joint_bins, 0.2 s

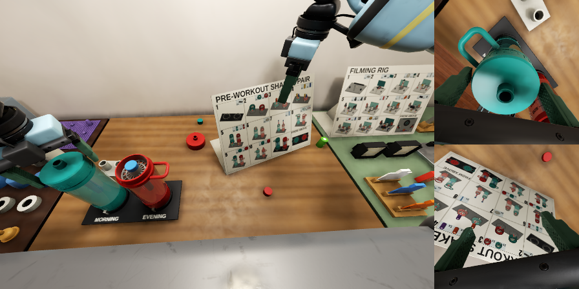R joints 131 37 -87 86 103 -104 -5, 538 -223 306, 0 0 -100, -82 57 0, 98. L joints 138 75 -101 129 103 -96 -90, 366 337 220, 0 0 -100, 59 -81 0, 98. Torso joints 433. Base. Camera 176 -4 518, 63 -4 -77, -6 -100 0

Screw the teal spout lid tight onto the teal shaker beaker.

128 128 128 128 128 128 128 228 125 128 131 128 128 127 198 227 128 128 128 128
